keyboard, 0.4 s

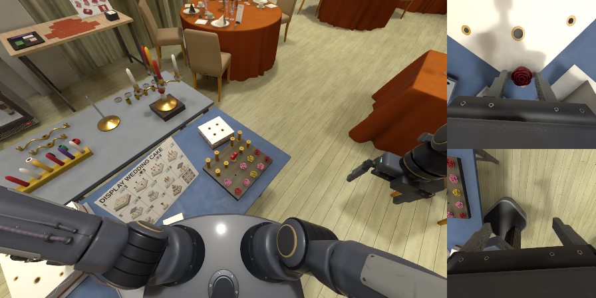R 431 448 168, 0 100 0, 84 0 -55, 110. L -530 741 39, 0 100 0, 8 0 100, 49. Base. Head -1 56. Camera 830, 0 83 56, 100 0 0

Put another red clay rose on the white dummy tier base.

L> d11 r66 w22 e1
